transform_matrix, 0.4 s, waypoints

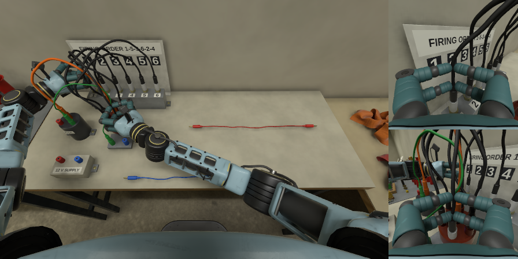R 479 274 147, 64 77 -1, 77 -64 1, 1, tips 19 -8 110, 19 9 109, -19 6 107, -19 -6 108. L 645 402 174, 77 -64 0, -64 -77 -1, 1, tips 19 8 109, 19 -9 109, -19 -9 109, -19 10 109. Base. Head 0 57. Camera 118 -1 572, 55 0 -84, 0 -100 0
right matrix: 0.003 0.768 0.641 0.479 0.014 -0.641 0.767 0.274 1.000 0.007 -0.013 0.147; gripper: 0.001; thumb: 0.019 -0.008 0.110; index: 0.019 0.009 0.109; middle: -0.019 0.006 0.107; ring: -0.019 -0.006 0.108
left matrix: -0.003 -0.641 0.768 0.645 -0.006 -0.767 -0.641 0.402 1.000 -0.007 -0.002 0.174; gripper: 0.001; thumb: 0.019 0.008 0.109; index: 0.019 -0.009 0.109; middle: -0.019 -0.009 0.109; ring: -0.019 0.010 0.109
base: 0.000 0.000 0.000
head: 0.002 0.993

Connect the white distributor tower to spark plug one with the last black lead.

right matrix: 0.008 0.765 0.644 0.479 0.004 -0.644 0.765 0.274 1.000 -0.004 -0.009 0.151; gripper: 0.000; thumb: 0.019 0.002 0.101; index: 0.019 -0.005 0.098; middle: -0.019 -0.005 0.098; ring: -0.019 0.005 0.098
left matrix: 0.002 -0.644 0.765 0.645 -0.004 -0.765 -0.644 0.402 1.000 -0.002 -0.004 0.176; thumb: 0.019 -0.001 0.102; index: 0.019 0.004 0.098; middle: -0.019 0.004 0.099; ring: -0.019 -0.003 0.099
base: -0.001 0.001 0.000
head: -0.001 0.993
